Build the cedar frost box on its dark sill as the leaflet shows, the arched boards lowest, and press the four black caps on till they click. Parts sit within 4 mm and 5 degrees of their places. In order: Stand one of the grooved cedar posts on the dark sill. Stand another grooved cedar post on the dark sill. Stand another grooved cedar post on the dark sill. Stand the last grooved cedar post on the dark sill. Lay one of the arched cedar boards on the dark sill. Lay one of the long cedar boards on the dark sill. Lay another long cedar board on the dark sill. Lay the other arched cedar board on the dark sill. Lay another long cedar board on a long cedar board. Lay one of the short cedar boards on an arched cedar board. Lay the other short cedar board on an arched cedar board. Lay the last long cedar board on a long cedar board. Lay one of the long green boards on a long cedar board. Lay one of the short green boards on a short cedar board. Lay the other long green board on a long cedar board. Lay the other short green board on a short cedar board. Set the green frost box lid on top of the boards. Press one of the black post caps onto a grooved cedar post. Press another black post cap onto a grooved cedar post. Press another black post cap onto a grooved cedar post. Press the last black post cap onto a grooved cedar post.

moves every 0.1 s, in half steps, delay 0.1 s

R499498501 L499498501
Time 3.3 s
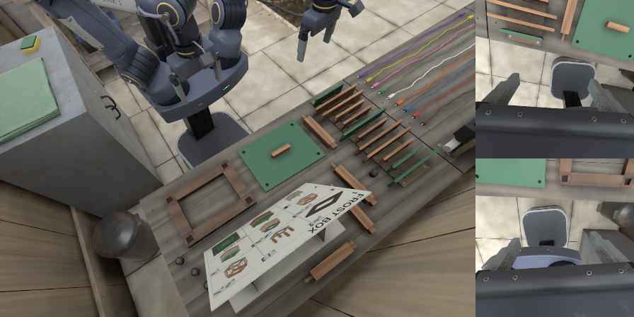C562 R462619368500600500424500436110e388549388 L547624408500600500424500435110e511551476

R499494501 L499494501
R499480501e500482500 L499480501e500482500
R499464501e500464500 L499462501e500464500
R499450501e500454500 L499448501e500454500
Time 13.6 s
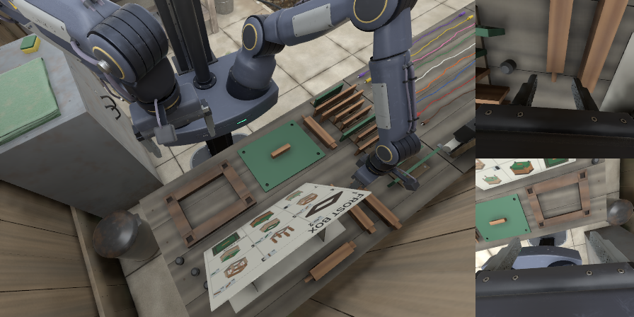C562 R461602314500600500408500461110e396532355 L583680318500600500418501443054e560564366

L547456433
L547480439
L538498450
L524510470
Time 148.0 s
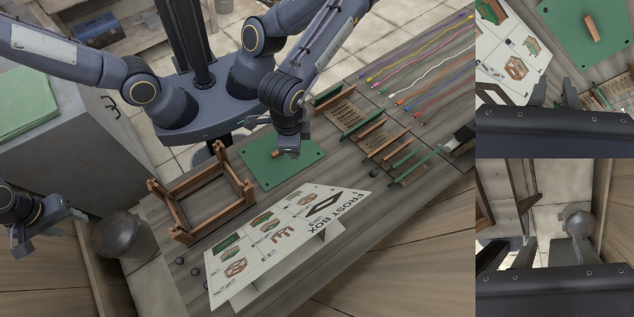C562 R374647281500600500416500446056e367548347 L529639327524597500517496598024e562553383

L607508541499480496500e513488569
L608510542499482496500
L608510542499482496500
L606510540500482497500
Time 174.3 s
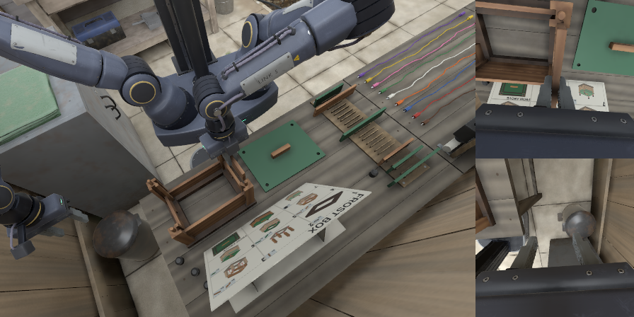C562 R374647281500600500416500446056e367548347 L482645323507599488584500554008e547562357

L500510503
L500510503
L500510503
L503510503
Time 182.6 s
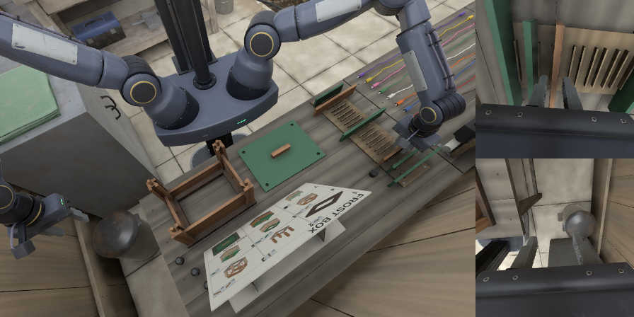C562 R375647281500600500416500446056e367548347 L624684350511599508446500584023e587582405

L500522503
L501508501
L499502501
hold
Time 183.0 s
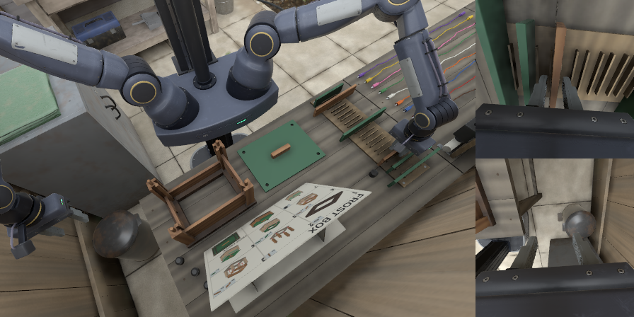C562 R375647281500600500416500446056e367548347 L624688350511599508446500584023e588586403

L499498501501500499477
hold
hold
hold
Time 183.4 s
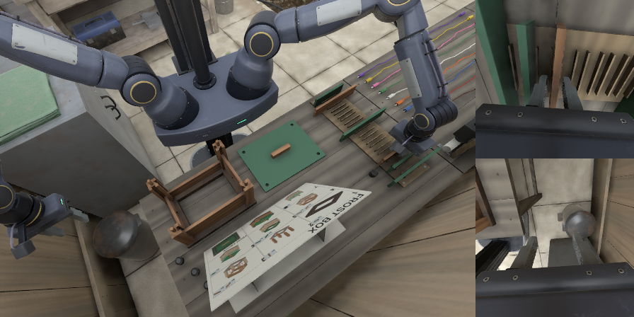C562 R375647281500600500416500446056e367548347 L624688350512599508446500584023e588586403

hold
hold
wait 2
L499484501
L499464501e497484511
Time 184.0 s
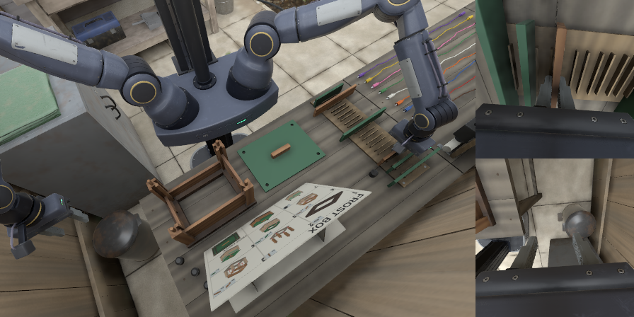C562 R375647281500600500416500446056e367548347 L624688350512599508446499584008e588586403

L492436497500504500500
L485418492500510500500
L463412480499518501500
L443418473499526501500
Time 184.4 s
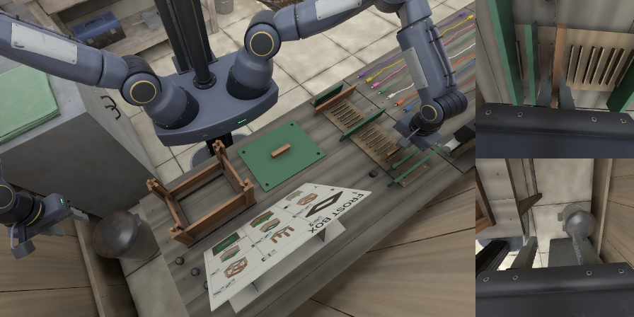C562 R375647281500600500416500446056e367548347 L623677349512599508448500586008e586579405

L424428466500530500500
L416436463500532500500e473454500
L406444461500530500500e475462496
L401450465500528500500e476466495
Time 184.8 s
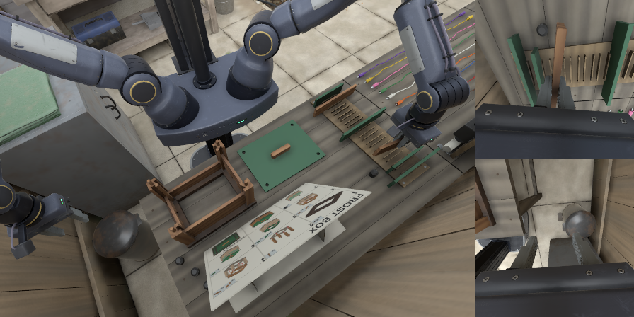C562 R375647281500600500416500446056e367548347 L608662342514599505466500594008e580568406

L398454465500528500500
L397458466501526501500
L396462465500524503500
L397466466499522501500
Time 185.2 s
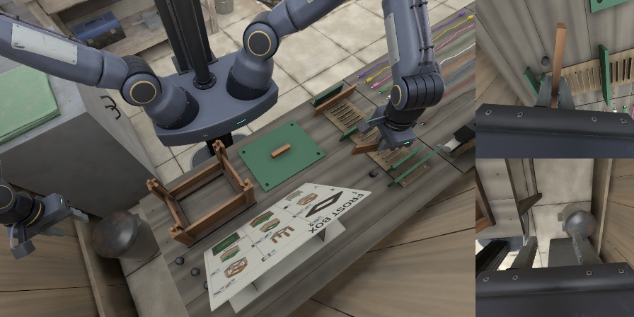C562 R375647281500600500416500446056e367548347 L588652335515599502486500599008e575560404

L395466468500522500500
L395468470500522500500e486490470
L393470467500522500500
L393472470499522501500
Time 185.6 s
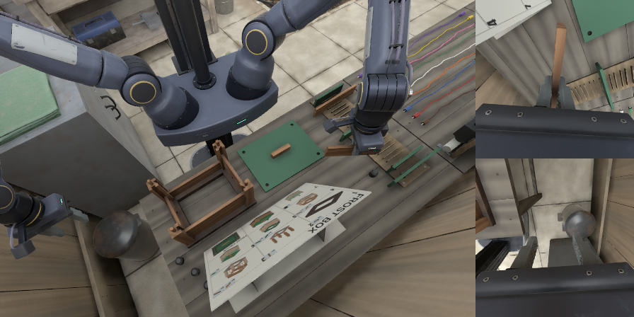C562 R375647281500600500416500446056e367548347 L566645328515599500502500600008e571556399

L391474469500522503500
L394476472501520501500
L391476469500522500500e481506439
L394476469500520500500
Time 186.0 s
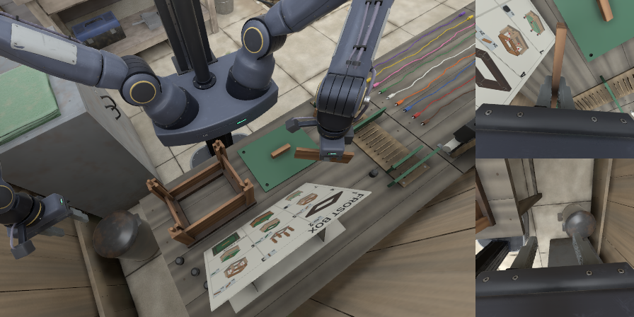C562 R375647281500600500416500446056e367548347 L543640321514599498518500598008e566555389

L393478470499520501500
L391480472499522501500
L394482472500522500500
L391482472500522500500e456516427
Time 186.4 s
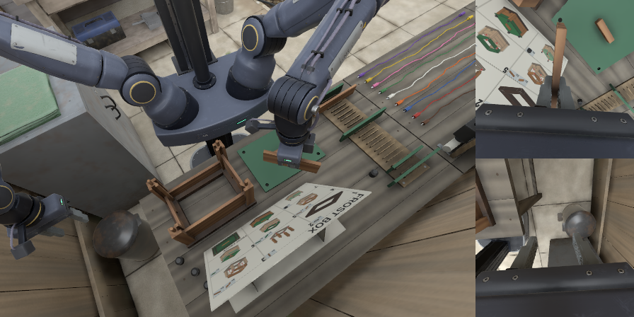C562 R374647281500600500416500446056e367548347 L521636315514599495532500595008e560556377

L391482472499520501500
L391484472499522501500
L391486472500522500500
L390488470500524500500
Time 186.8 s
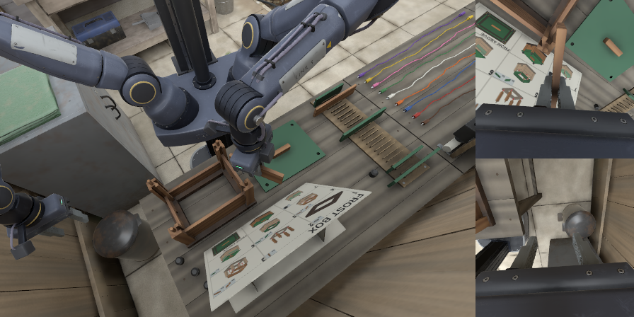C562 R374647281500600500416500446056e367548347 L498632309513599493546500589008e549558362

L390488470499524501500e427522440
L391490472499524501500e425524444
L392492473499526501500e416524449
L390494473499528501500e412524456
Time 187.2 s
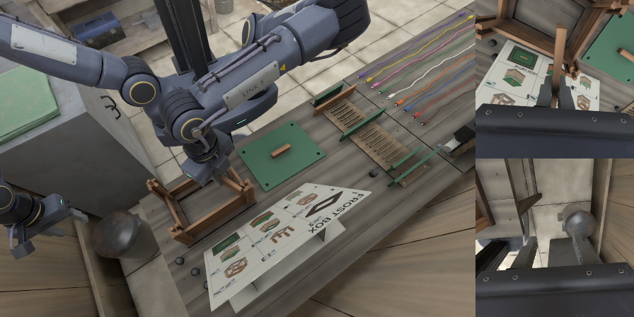C562 R374647281500600500416500446056e367548347 L474630303511599492561500579008e533562350

L388496471499530501500e406528461
L391500472499530501500e404530465
L392510473500530500500e401536471
L402518475499524501500e408538478
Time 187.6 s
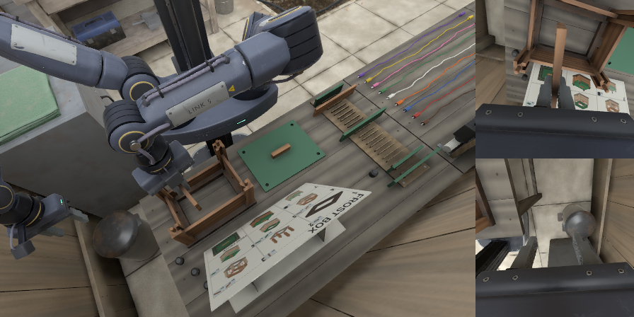C562 R374647281500600500416500446056e367548347 L451630297509599490576500565008e514568342

L422530479499516501500
L447536486499508501500
L473532494
L489524499
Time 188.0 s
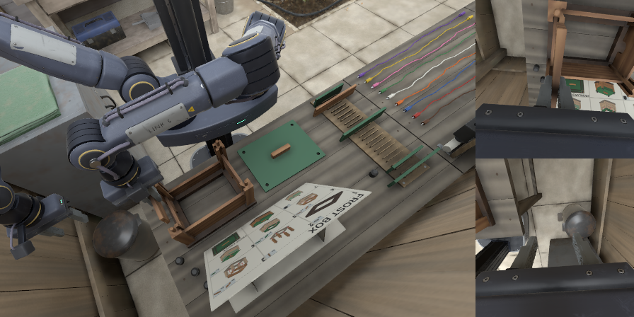C562 R374648281500600500416500446056e367548347 L434635292508599489584500555008e498575338

hold
L503502503
hold
hold
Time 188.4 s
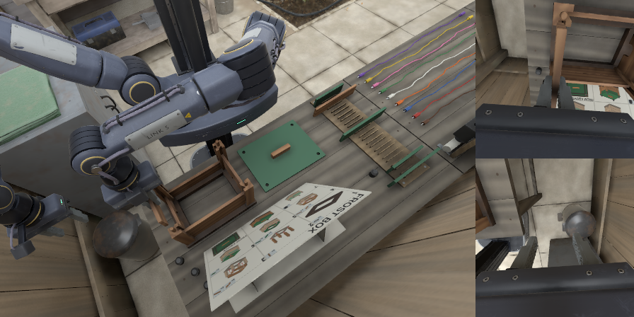C562 R374647281500600500416500446056e367548347 L432639292507599488584500555008e496577338

hold
hold
L503498503
L504498504
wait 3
L500500503500502500500
L503504503499502499500
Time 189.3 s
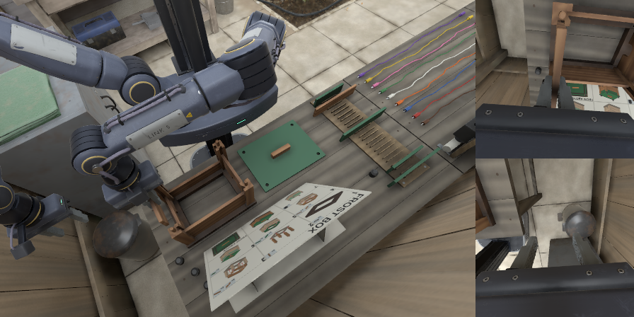C562 R374647281500600500416500446056e367548347 L433639292507599488584500555008e497576338

L506508503
L504510504
L503510503
L500510503
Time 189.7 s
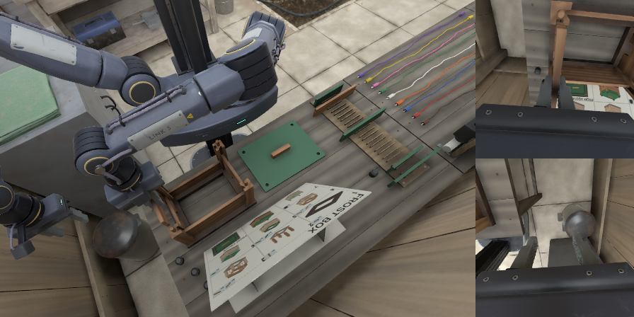C562 R374647281500600500416500446056e367548347 L433640292508599488584500554008e497577338

L501510501
L501510501
L503510503
L501508504
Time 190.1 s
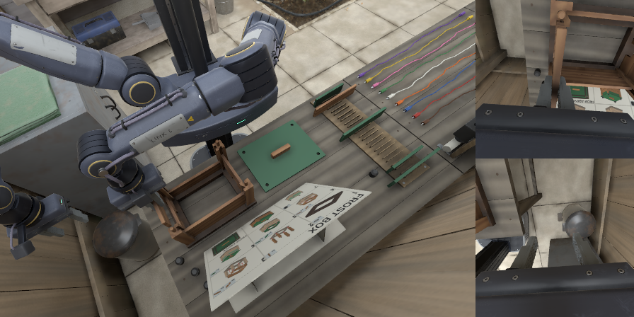C562 R374647281500600500416500446056e367548347 L433643292508599488584500554008e497578337

L500510503
L501510501
L503510503
L503510503
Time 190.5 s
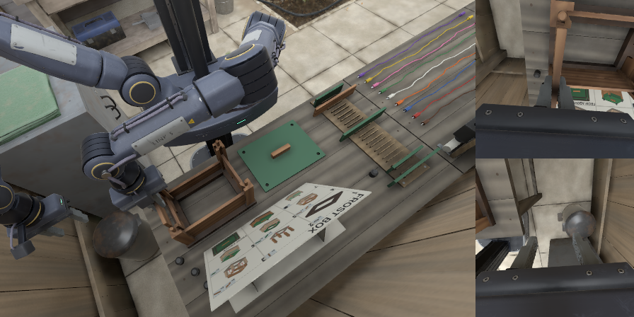C562 R374647281500600500416500446056e367548347 L433645292508599488584500554008e497579337

L501510504
L500510503
L500510503
L501510501
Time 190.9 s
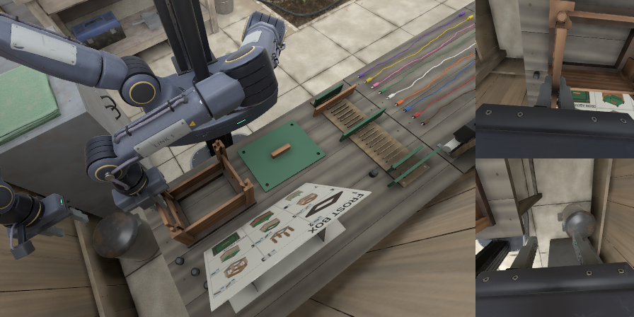C562 R374647281500600500416500446056e367548347 L433648292508599488584500554008e497580336

L503508503
hold
hold
hold
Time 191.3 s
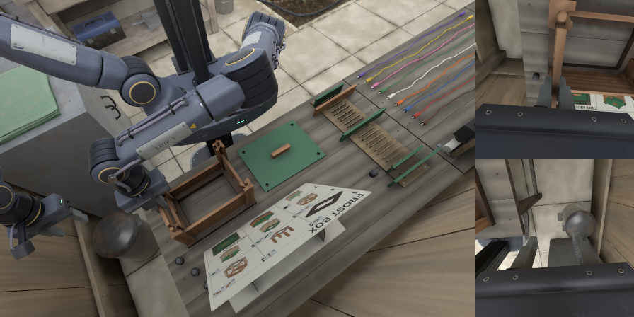C562 R374647281500600500416500446056e367548347 L433650292508599488584500554008e497580336

L500508503
L500522503
L500544503e499528490
L501560501
L503568503
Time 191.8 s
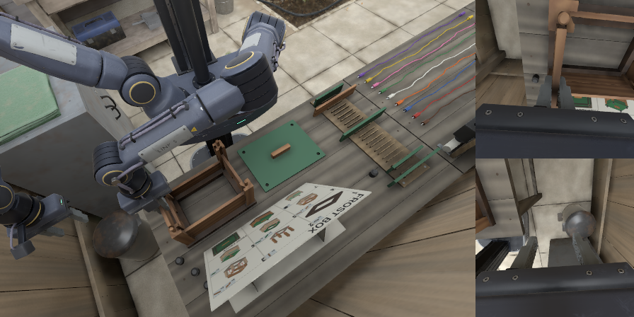C562 R374647281500600500416500446056e367548347 L433654292508599488584500554008e497583335

L501566504
L500556503
L500544503
L501526501
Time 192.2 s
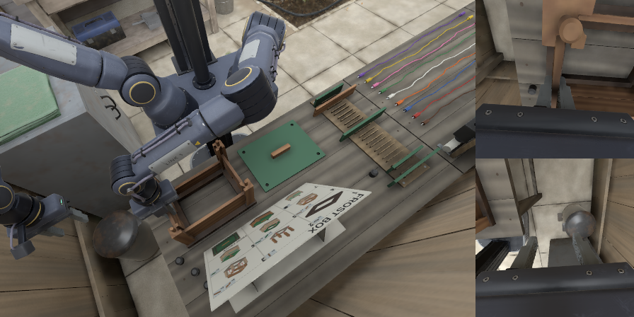C562 R374648281500600500416500446056e367548347 L433668292508599488584500554008e496589333

L503514503
hold
hold
L500500503
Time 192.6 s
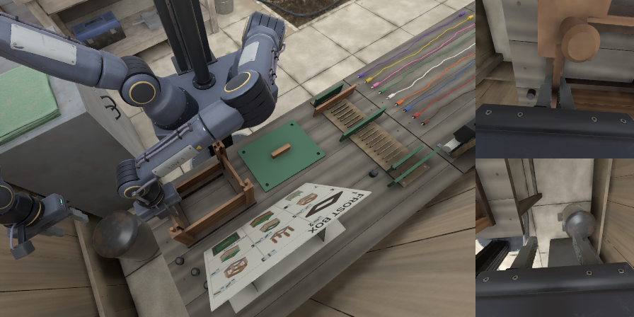C562 R374647281500600500416500446056e367548347 L433672292508599488584500554008e496591333

hold
L500500503500500500515
hold
hold
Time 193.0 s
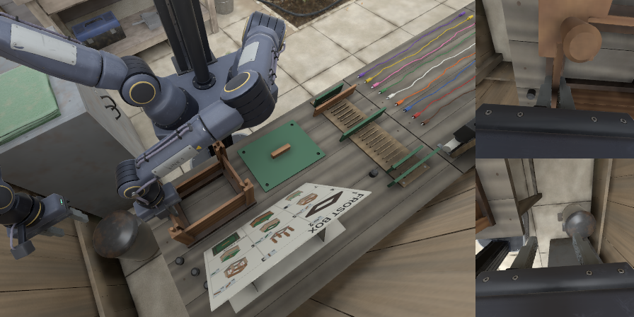C562 R374647281500600500416500446056e367548347 L433672292508599488584500554009e496591333

hold
hold
hold
L503480503
L504462504e506484503
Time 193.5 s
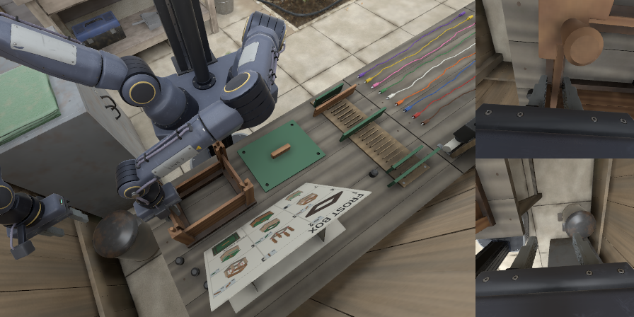C562 R374647281500600500416500446056e367548347 L433672292508599488584500554023e496591333

L509434510e512470505
L520420519500496500500e526454511
L539416537499488499500e542442516
L558426553499482496500e557438521
